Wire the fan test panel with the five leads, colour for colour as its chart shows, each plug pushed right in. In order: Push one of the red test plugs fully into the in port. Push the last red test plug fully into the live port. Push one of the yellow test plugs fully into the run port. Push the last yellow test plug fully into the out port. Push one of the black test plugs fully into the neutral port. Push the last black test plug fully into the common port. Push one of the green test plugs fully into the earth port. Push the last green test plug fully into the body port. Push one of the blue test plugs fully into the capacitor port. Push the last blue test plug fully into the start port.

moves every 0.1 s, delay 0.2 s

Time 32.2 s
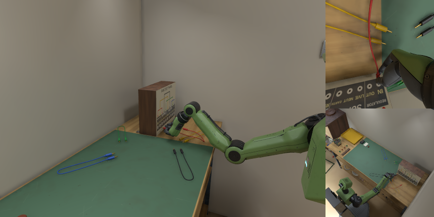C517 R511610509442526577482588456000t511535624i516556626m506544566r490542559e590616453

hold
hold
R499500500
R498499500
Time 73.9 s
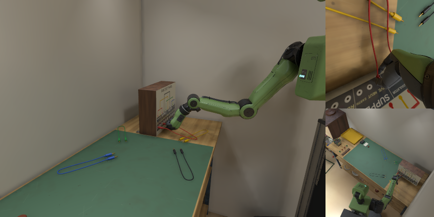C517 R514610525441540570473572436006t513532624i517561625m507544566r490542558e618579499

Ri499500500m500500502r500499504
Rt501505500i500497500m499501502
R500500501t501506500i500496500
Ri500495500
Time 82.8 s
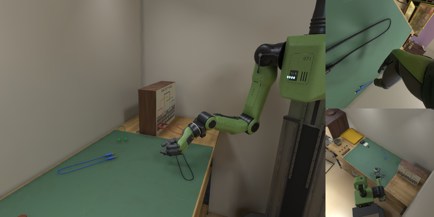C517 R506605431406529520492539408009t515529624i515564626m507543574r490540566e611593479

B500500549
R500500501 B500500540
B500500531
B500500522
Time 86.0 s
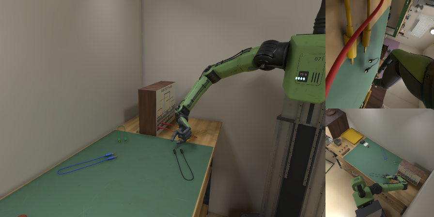C517 R523610473438537431575504434009t515529624i515564626m507543574r490540566e578534538

R517488529501489485500
R516486527501490486500
R512487522501492488500
R509489515501494491500
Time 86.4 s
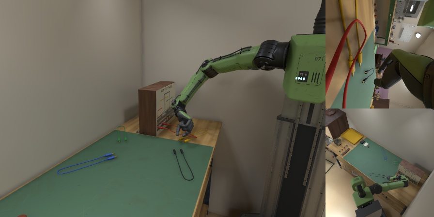C517 R530607484455547424583490445009t515529624i515564626m507543574r490540566e574529537

R505494507501497495500
R502498503501499498500
hold
R500499499500500500500
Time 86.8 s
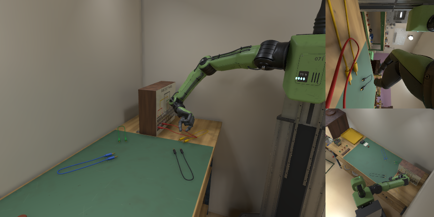C517 R533604490467553422585481451009t515529624i515564626m507543574r490540566e571524536

R501500499
R502504501500502500500
R504508503500505500500
R506513505500507499500
R508516506500509499500
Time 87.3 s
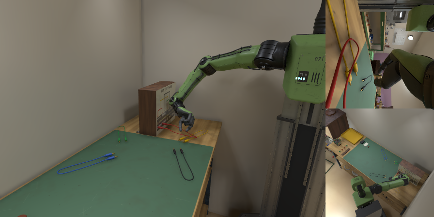C517 R534604490466553422585481450009t515529624i515564626m507543574r490540566e571525536

R509518506500510498500
R509519506500511498500
R509519505501510499500
R508519504501509500500
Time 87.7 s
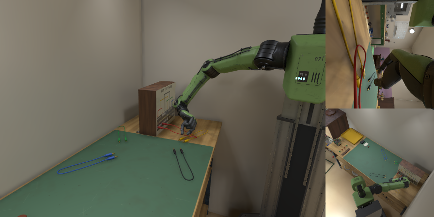C517 R536610492458554427578479441009t515529624i515564626m507543574r490540566e577530539

R505517501503507502500
R502514499504505503500
R500511499504504503500
R500507499
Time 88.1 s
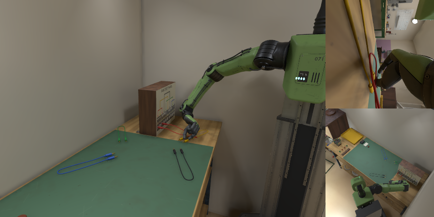C517 R539618494449555433569480431009t515529624i515564626m507543574r490540566e584535541

R500504500
R499502500501500500500t504499501
Rt506499501
Rt507498502
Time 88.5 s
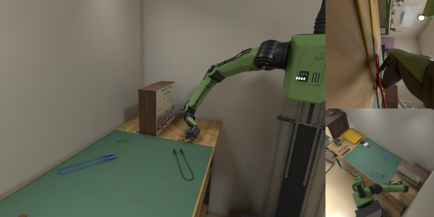C517 R539621494445555437567485428008t511531623i515564626m507543574r490540566e586536541

Rt508497502
Rt509497502
R499500499t510496502
Rt511496501
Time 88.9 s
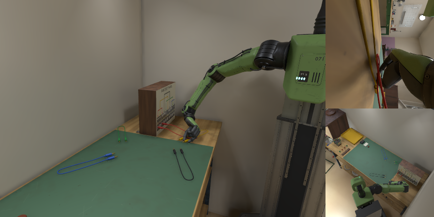C517 R539621494445555438567486427007t510532624i515564626m507543574r490540566e586536541

Rt512495501
Rt513495501
Rt509503501i500495500
Rt506504501i501495500
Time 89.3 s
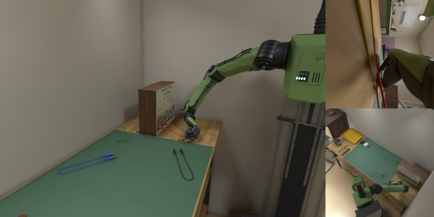C517 R539621494445555438567486428007t511531624i515564626m507543574r490540566e586536541

Rt505505501i501494500
Rt505506500i501494500
Rt505507500i501494500
Rt505507500i501492500
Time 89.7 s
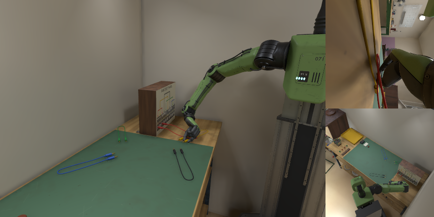C517 R539621494445555438567486428003t510534625i515560626m507543575r490540566e586536541

Rt505506499i501493498
Rt505512497i502487496m500500498r500500498
Rt506517495i503482494m500500497r500500497
Rm500500497
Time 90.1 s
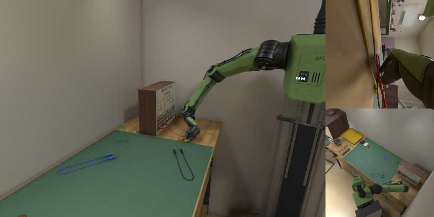C517 R539621494445555437567485428000t510536625i516558627m507543575r490540566e586536541

Rm500500497r500500497
Rm500500497r500500497
hold
Rm500500497r500500497
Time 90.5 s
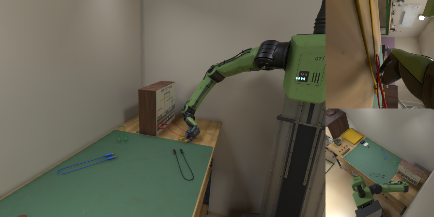C517 R539621494445555437567485428000t511537625i516557627m507543571r490541563e585536541

hold
Rm500500497r500501497
R499497500498500498500t505517495i503482494m500500497
R499493500497499497500m500500497r500501498
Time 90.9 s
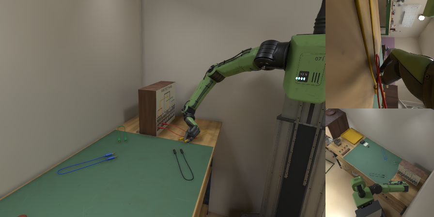C517 R539621494445555437567485428000t511537625i516557627m507544567r490541559e585536541

R500489499495497496500t505516495i503484494r500501498
R502488498495497495500t504513496i502488496m500501498
R504488496494497496500t504512497i502489497m500501500r500501500
R505489494494497496500m500501501r500500502
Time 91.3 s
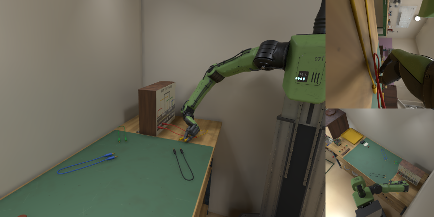C517 R539618493449555433568478430000t512536626i516556627m507544564r490542556e584535541

R507488492493496495500m500500502
R509485490492495494500
R510482489491494493500
R512480486490493492500
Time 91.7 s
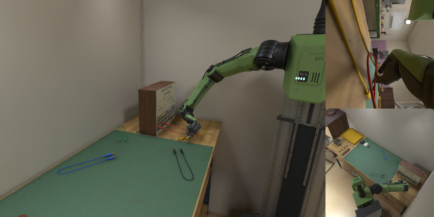C517 R541614491455552428569469435000t513535626i517556627m507545565r490542558e584536541

R513478475489492495500
R513478464489491498500
R508485463493494503500
R503494470498498506500
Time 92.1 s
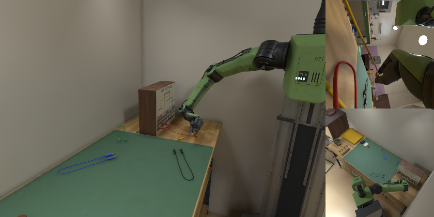C517 R546606484467545417572455447000t513535626i517556627m507544565r490542558e583535540

R501500479500500507500t502515496
R500501484501501506500t502513496i501491497
R500502483501501506500r500500501
R499502479502502508500m500500501
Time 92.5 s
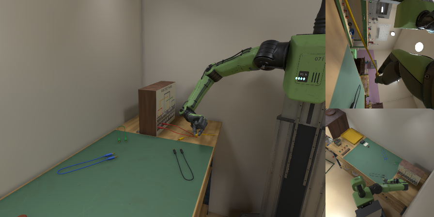C517 R548602471469538413577456453000t513535626i517556627m507544565r490542558e581535540

R497504474503504512500
R494506470504506515500
R490507470504509517500t503515496
R485508472504511518500t503517495i501492497m500500499r500500499
